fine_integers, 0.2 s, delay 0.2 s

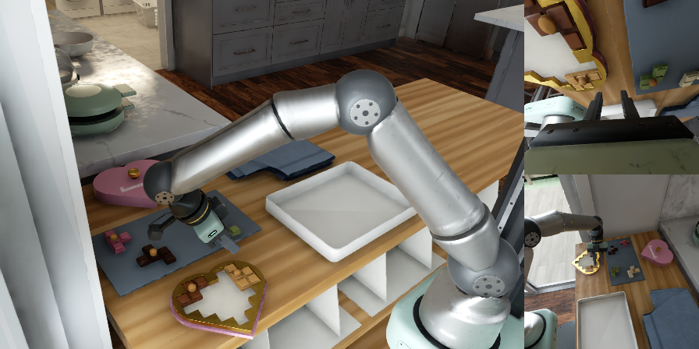R 309 -393 66, -56 12 -82, -23 -97 1, 33. Base. Camera 741 167 695, -57 -62 -54, -76 64 6
30890,-39344,6576,-29192,3504,9229,3259,0,0,0

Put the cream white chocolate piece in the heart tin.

27348,-49118,6478,-30643,3706,4277,3259,2,6,1
